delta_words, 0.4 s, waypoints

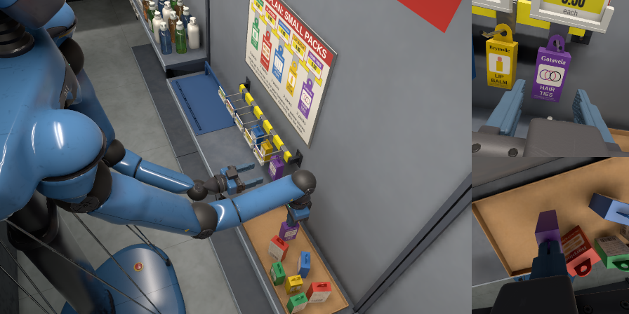R 234 1061 630, 1 100 0, 30 0 -95, 2. L 117 1041 819, 92 2 39, 39 -1 -92, 63. Base. Camera 1988, 3 76 65, 100 -4 0

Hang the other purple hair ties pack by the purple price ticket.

R left 88 up 3 away 5 cw 26 tipleft 1 close 2 L left 121 down 55 near 29 tipaway 1 cw 6 tipright 1 open 8 B500500500
